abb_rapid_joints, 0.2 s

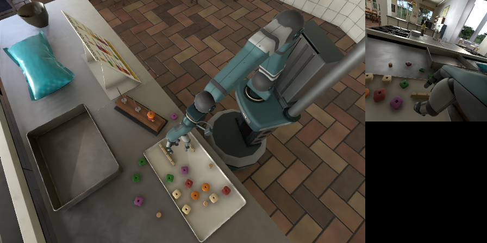R joints -24 8 111 18 36, 557 258 101, 4 40 -91, 100 -7 1, 27, tips 15 17 124, 15 76 126, 6 43 74. Torso joints 504. Camera 583 477 810, -9 -43 -90, -97 23 -1
MoveAbsJ [-24.1,7.5,110.9,17.8,35.9], vmax, fine, tool0;
g_MoveTo 27.2;
Set_thumb [15.1,17.3,124.4];
Set_index [14.8,75.9,125.7];
Set_middle [6.0,43.1,74.3];
Set_torso [504.5];

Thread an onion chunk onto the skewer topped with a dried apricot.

MoveAbsJ [-28.4,10.6,110.7,16.2,33.2], vmax, fine, tool0;
g_MoveTo 27.3;
Set_thumb [15.3,17.3,124.4];
Set_index [14.7,75.3,125.7];
Set_middle [5.9,43.3,74.6];
